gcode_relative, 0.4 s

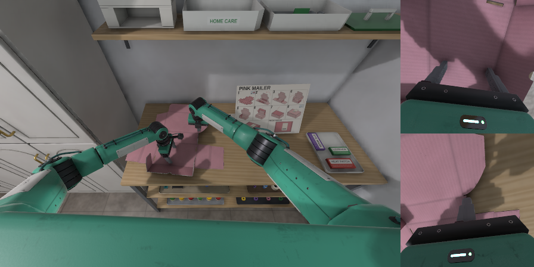R 714 32 68, 15 -1 -99, -6 -100 0, 0. L 567 180 16, -1 -17 -98, -100 7 0, 90. Base. Head 2 52. Camera 128 3 779, 61 2 -79, 4 -100 0

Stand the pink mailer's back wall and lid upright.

T1 G91 G1 X-36.8 Y5.0 Z21.7 A0.0 B-1.8 C0.0 S0.0
T2 G91 G1 X0.0 Y0.0 Z0.0 A0.0 B0.0 C0.0 S90.2
